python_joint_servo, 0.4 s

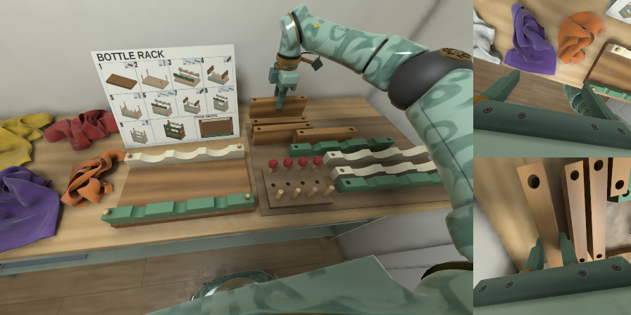R joints 105 31 -89 62 -126 113 90, 642 -256 115, 1 0 -100, -99 11 -1, 26. L joints 148 72 -113 94 160 -142 77, 451 457 270, 0 0 -100, 0 -100 0, 110. Torso joints 238. Base. Camera 184 -15 444, 59 -12 -80, -20 -98 0
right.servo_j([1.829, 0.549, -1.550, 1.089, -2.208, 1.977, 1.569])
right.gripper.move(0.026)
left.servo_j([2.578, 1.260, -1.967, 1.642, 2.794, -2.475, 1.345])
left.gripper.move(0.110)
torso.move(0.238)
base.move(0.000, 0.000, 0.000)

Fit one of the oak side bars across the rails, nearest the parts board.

right.servo_j([1.924, 0.586, -1.560, 1.252, -2.190, 2.072, 1.448])
right.gripper.move(0.000)
